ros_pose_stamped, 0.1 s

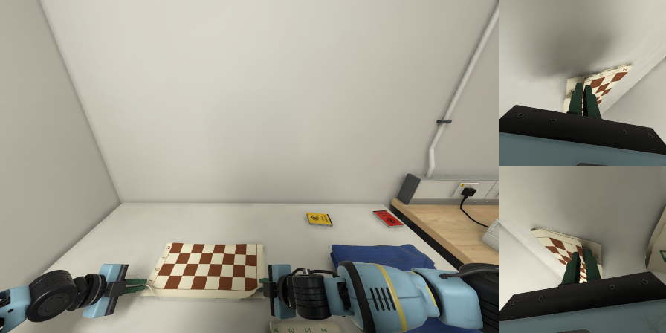R 459 -42 887, 51 42 -75, -83 0 -56, 12. L 463 342 884, 51 -41 -75, 82 -1 57, 5. Base. Head 0 25. Camera 147 0 1441, 91 0 -42, 0 -100 0
right_pose: {position: {x: 0.4592, y: -0.0424, z: 0.8868}, orientation: {x: -0.706, y: 0.614, z: -0.056, w: 0.348}}
right_gripper: {position: 0.0117}
left_pose: {position: {x: 0.4628, y: 0.3419, z: 0.8836}, orientation: {x: 0.707, y: 0.613, z: 0.063, w: 0.347}}
left_gripper: {position: 0.0047}
base: {forward: 0.0000, left: 0.0000, turn_left: 0.000}
head: {pan: 0.001, tilt: 0.437}

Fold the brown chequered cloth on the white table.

right_pose: {position: {x: 0.4588, y: -0.0413, z: 0.8867}, orientation: {x: -0.706, y: 0.614, z: -0.056, w: 0.348}}
left_pose: {position: {x: 0.4628, y: 0.3409, z: 0.8836}, orientation: {x: 0.707, y: 0.613, z: 0.063, w: 0.347}}
left_gripper: {position: 0.0114}
base: {forward: -0.0002, left: -0.0002, turn_left: 0.000}
head: {pan: 0.000, tilt: 0.440}
